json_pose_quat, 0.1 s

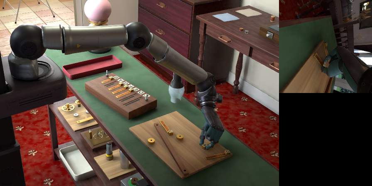R 567 -334 26, -54 -6 -84, 10 -100 1, 5, tips 15 32 124, 15 61 126, 6 43 74, -10 40 66, -22 39 59. Base. Camera -311 -1161 940, 49 71 -51, 83 -56 2
{"arm": {"position": [0.567, -0.334, 0.026], "rotation": [0.016, 0.958, 0.046, -0.283], "gripper": 0.005, "thumb": [0.015, 0.032, 0.124], "index": [0.015, 0.061, 0.126], "middle": [0.006, 0.043, 0.074], "ring": [-0.010, 0.040, 0.066], "little": [-0.022, 0.039, 0.059]}, "base": [0.000, 0.000, 0.000]}

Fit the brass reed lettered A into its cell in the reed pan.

{"arm": {"position": [0.567, -0.334, 0.027], "gripper": 0.000, "thumb": [0.016, 0.039, 0.122], "index": [0.016, 0.053, 0.123], "middle": [0.006, 0.043, 0.072], "ring": [-0.010, 0.040, 0.064], "little": [-0.021, 0.039, 0.059]}}
